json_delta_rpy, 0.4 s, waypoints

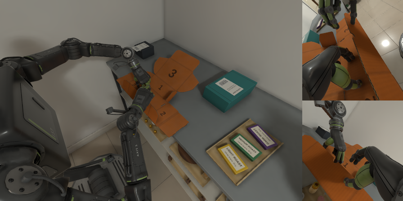R 474 22 906, 52 37 -77, 64 42 64, 49, tips 16 14 124, 24 78 125, 6 78 126, -10 40 66, -22 39 60. L 521 143 838, 2 2 -100, -9 100 2, 63, tips 15 -8 124, 24 -86 125, 6 -86 125, -10 -40 66, -21 -39 60. Base. Camera 249 -404 1428, 34 56 -75, 81 -58 -7

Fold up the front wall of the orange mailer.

{"right": {"position": {"x": 32.3, "y": -1.3, "z": -18.0}, "rotation": {"roll": -0.1, "pitch": -0.3, "yaw": -5.9}, "grip": 0.42, "thumb": {"thumb_x": -3.6, "thumb_y": 7.4, "thumb_z": -0.9}, "middle": {"middle_x": 0.0, "middle_y": 0.6, "middle_z": 0.0}, "ring": {"ring_x": -0.1, "ring_y": 0.1, "ring_z": -0.7}, "little": {"little_x": 0.3, "little_y": 0.1, "little_z": -0.3}}, "left": {"position": {"x": -3.5, "y": 3.6, "z": -11.7}, "rotation": {"roll": 1.9, "pitch": 0.9, "yaw": -0.2}, "grip": 0.65, "thumb": {"thumb_x": 0.0, "thumb_y": 0.3, "thumb_z": 0.0}, "index": {"index_x": 0.0, "index_y": 1.0, "index_z": -0.2}, "middle": {"middle_x": 1.0, "middle_y": 1.0, "middle_z": 1.0}, "ring": {"ring_x": -0.1, "ring_y": 0.0, "ring_z": -0.7}, "little": {"little_x": -0.2, "little_y": -0.1, "little_z": -0.8}}, "base": {"forward": 0.0, "left": 0.2, "turn_left": 0.0}}
